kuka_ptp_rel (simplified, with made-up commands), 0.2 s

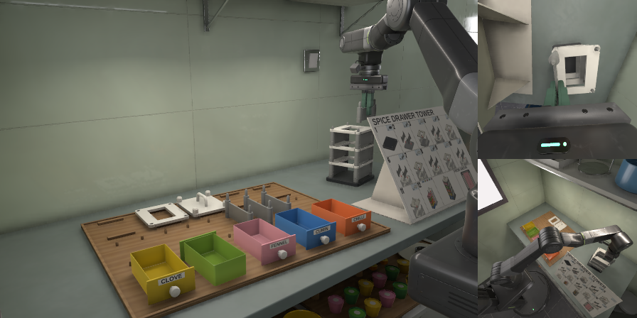R joints 30 61 30 0 89 49, 644 -411 249, 0 1 -100, 98 19 0, 3. Torso joints 515. Base. Camera -141 702 410, 79 -57 -24, -59 -80 -3

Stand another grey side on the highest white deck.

PTP_REL {A1 -0.18, A2 -0.33, A3 0.69, A4 0.00, A5 -0.36, A6 0.17}
GRIP(0.0)
